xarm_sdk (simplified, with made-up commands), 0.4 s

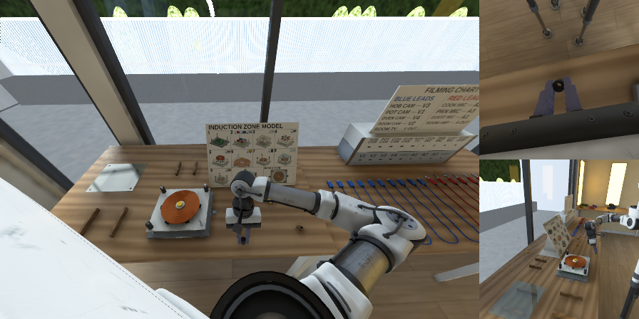R 449 121 43, -31 -16 -94, -47 88 0, 17. Base. Camera 244 36 629, 66 32 -68, 44 -90 0
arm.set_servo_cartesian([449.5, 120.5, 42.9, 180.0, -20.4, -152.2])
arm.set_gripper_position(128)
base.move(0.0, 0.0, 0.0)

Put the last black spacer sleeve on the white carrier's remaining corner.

arm.set_servo_cartesian([443.4, 193.4, 88.9, 180.0, -20.6, -152.2])
arm.set_gripper_position(0)
